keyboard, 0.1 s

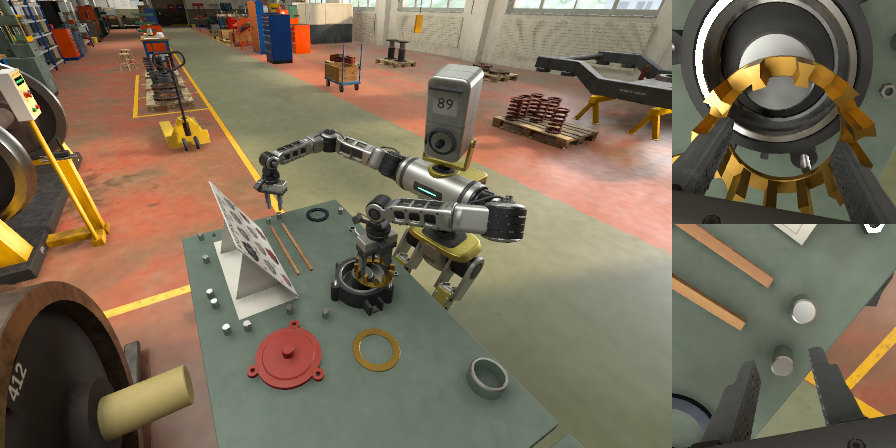R -258 701 1123, 0 100 0, -96 0 26, 40. L 120 649 697, 1 100 0, 89 -1 46, 77. Base. Camera 774, 0 58 82, 100 0 0

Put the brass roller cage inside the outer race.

L> a7 f3 w7 z4
